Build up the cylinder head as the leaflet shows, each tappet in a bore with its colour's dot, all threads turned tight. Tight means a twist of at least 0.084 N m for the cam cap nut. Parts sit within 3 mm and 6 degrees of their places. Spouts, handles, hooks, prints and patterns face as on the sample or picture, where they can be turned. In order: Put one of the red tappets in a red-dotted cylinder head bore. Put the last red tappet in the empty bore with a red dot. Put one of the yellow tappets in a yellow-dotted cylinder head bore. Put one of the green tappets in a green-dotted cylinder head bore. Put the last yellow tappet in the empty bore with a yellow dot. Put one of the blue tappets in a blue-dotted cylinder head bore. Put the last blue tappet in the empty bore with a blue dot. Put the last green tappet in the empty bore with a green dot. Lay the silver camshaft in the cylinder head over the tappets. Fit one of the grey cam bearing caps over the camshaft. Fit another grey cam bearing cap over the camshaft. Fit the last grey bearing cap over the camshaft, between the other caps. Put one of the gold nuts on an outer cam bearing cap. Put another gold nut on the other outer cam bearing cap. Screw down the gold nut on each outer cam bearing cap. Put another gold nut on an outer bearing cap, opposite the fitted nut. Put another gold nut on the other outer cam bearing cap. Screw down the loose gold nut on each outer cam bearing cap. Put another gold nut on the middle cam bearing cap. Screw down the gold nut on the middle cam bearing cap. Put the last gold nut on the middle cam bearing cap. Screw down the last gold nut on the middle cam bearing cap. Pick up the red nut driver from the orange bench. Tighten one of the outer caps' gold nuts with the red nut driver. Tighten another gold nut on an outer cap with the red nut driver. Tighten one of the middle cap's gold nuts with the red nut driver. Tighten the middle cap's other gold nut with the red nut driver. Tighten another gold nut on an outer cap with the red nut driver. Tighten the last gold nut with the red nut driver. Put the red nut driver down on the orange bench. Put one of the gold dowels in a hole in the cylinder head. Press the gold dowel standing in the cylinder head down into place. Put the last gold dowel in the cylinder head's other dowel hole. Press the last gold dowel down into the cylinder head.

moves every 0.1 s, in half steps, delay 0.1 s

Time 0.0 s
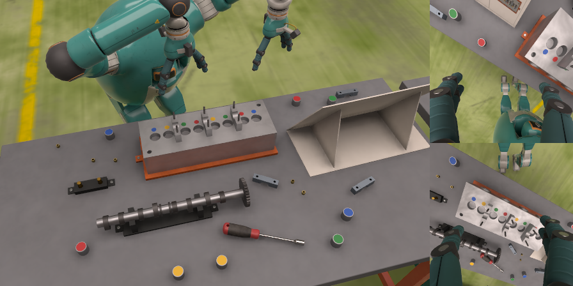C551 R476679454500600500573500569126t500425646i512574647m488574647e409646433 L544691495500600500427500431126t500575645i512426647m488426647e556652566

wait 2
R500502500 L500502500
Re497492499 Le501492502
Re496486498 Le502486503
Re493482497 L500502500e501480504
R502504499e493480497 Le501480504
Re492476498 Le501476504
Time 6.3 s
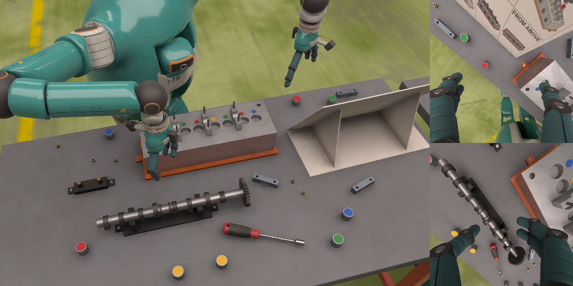C551 R461701393500600500526500597056t500457646i512530647m488530647e385634391 L564691479500600500441500419126t500575645i512426647m488426647e555621552

R420542439500480500500t500512500i500497500m500497500
R419540441498482501500t500512500i500498500m500498500
R419540441498482501500t500510498i500490498m500490498
R421540440500480500500t500503500i500499500m500499500
R421542440500480500500t500501500e458516526
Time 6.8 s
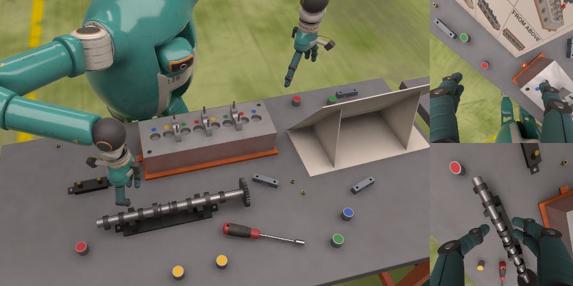C551 R439712377500600500508500600031t500473645i512522646m488522646e368638399 L564691479500600500441500419126t500575645i512426647m488426647e555621552

R421542440498482501500e465514524
R421540440498482501500e472512519
R421540440500482500500
R430540446500482500500
R439544457498484501500
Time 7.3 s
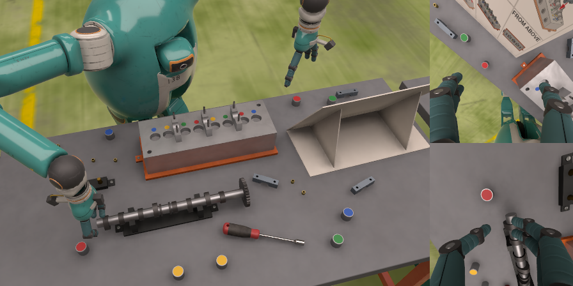C551 R418723361501600501491499600034t500473645i512525646m488525646e361641404 L564691479500600500441500419126t500575645i512426647m488426647e555621552

R461536468498490501500
R478526481500494500500
R490516492
hold
R501502502
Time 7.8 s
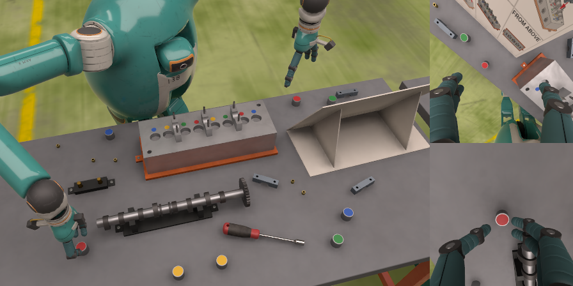C551 R410731355500600501484499599035t500473645i512525646m488525646e362641403 L564691479500600500441500419126t500575645i512426647m488426647e555621552

hold
hold
hold
R500504500
R497510499
R497520499498500501500
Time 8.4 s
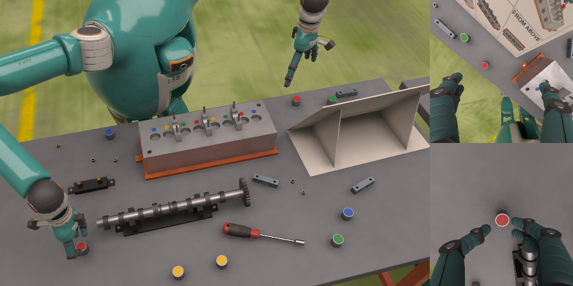C551 R410732356500600501484499599035t500473645i512525646m488525646e362641403 L564691479500600500441500419126t500575645i512426647m488426647e555621552

R497526499
R500526500
R500524500
R500516500
R499508498
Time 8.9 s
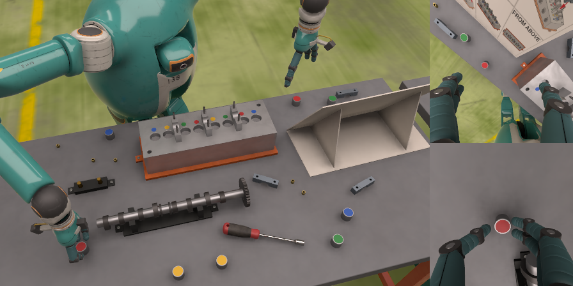C551 R409738356500600500484500599035t500473645i512525646m488525646e365640401 L564691479500600500441500419126t500575645i512426647m488426647e555621552

hold
R500502500
hold
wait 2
Rt500508500i500492500m500492500 L502506503500496500500t500492500i500509500m500509500
Rt500511500i500489500m500489500 L503516508500492500500t500488500i500512500m500512500
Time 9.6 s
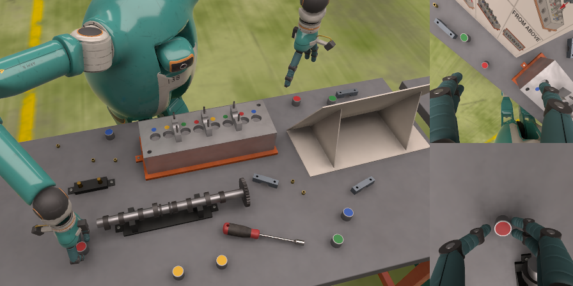C551 R409739355500600500484500599034t500474645i512525647m488525647e365640401 L564691479500600500442500419126t500575646i512426647m488426647e555621552

Rt500506500i500496500m500496500 L506532513500486500500t500489500i500511500m500511500
Rt500502499i500498499m500499499 L511544519500478500500t500491500i500511500m500511500
Rt500505497i500496498m500497498 L514556524500472500500t500493500i500511500m500511500
Rt500507497i500494498m500495498 L515564529500468500500t500494500i500511500m500511500
Ri500494498 L515566529499468498500t500494500i500511500m500511500
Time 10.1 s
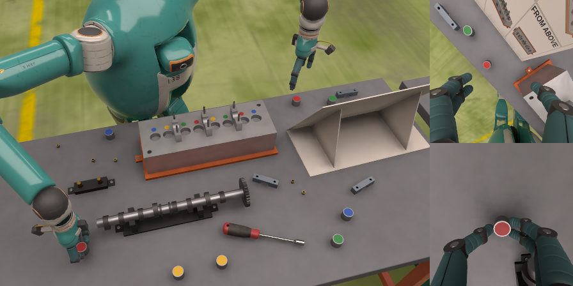C551 R409739355500600500484500599023t500479645i512520647m488519646e365640401 L567702484500600500458500409095t500558646i512446647m488446647e558626555

R500498500t500508498i500493498m500494499 L515568529500468500500t500494500i500511500m500511500
R500496500 L516568530498468501500t500493500i500511500m500511500
R500490500i500492498m500494498 L515566529498468501500t500492500i500511500m500511500e508520512
R503476505 L512562525500472500500t500491500i500512500m500512500
R507462510t500508497 L512558521499476498500t500491500i500512500m500512500
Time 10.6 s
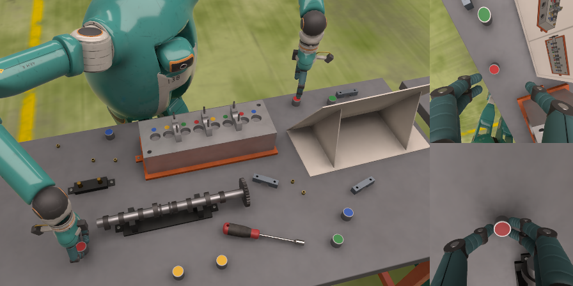C551 R409737356499600500484500599022t500480645i512520647m488519646e364641402 L571721491500600500487500401069t500548646i512462647m488462647e560632559

R515444519500498500500t500509497m500494498 L507546514499484498500t500491500i500506500m500506500
R525432529 L504534509500490500500t500490500i500506500m500506500
R535428541500496500500 L502520503t500489499
R544434554502496499500 L502508499t500495499i500502499m500502499
R554448565502494499500 Lt500496499i500505499m500505499
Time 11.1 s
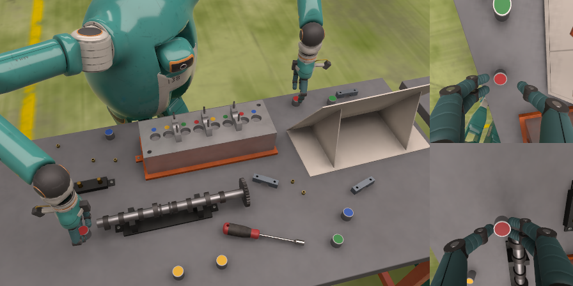C551 R416721363500600499482501598022t500480645i512519647m488519646e359640407 L572730494500600499498499400043t500533646i512473647m488473647e561636559

R560460570500494500500 Lt500497500i500501500m500501500
R565468574501494502500 L500500500t500496500
R567472578503494501500 Lt500499500
R566474579502492499500 Lt500497499i500503499m500503499
R566472579500492500500 Lt500498500i500499500m500499500
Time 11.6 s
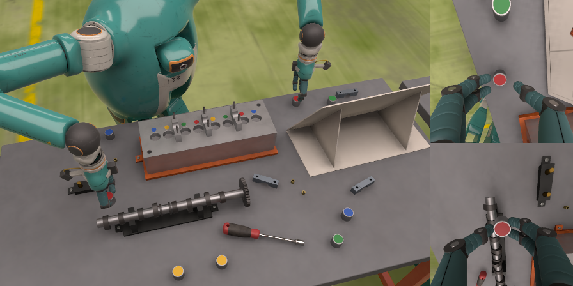C551 R433711383500600500476500597022t500480645i512519647m488519646e363639403 L572730494500600499498499400038t500529645i512475647m488475647e561636559

R567472578500494500500 Lt500497500i500502500m500502500
R567472578502494499500 Lt500494499i500504499m500504499
R567474578502494499500 Lt500500501i500499500m500499500
R566474579502494499500
R566472579502494499500e588474469 Lt500502501
